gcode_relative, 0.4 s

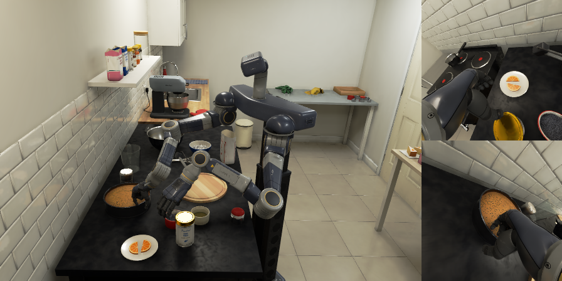R 602 -103 69, 0 0 -100, 49 -87 0, 27, tips 15 17 125, 15 76 125, 6 43 74, -10 40 66, -21 39 60. L 565 154 204, 5 -20 -98, -97 -24 0, 68, tips 15 -6 125, 21 -88 126, 4 -88 125, -12 -89 122, -28 -91 109. Base. Camera 971 1124 948, -47 -79 -40, -86 51 3

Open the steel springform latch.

T1 G91 G1 X-0.6 Y3.2 Z-0.6 A0.0 B0.0 C0.0 S27.2
T2 G91 G1 X0.0 Y0.0 Z0.0 A0.0 B0.0 C0.0 S68.1
